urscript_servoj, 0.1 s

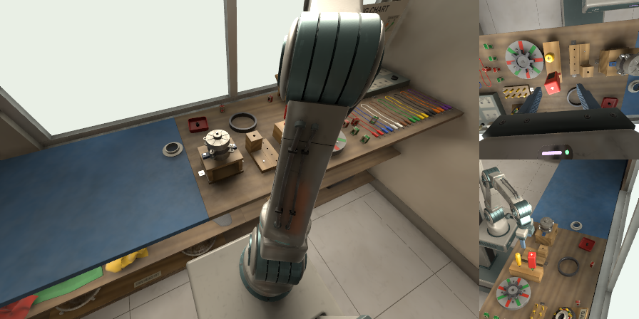R joints 30 13 -10 75 2 93 -39, 429 -285 310, -1 0 -100, 0 100 0, 70. Torso joints 369. Camera -6 119 576, 59 -26 -76, -41 -91 0
servoj([0.5210, 0.2227, -0.1695, 1.3105, 0.0308, 1.6194, -0.6847])
rq_move(93)
set_torso([0.369])

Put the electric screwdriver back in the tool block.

halt
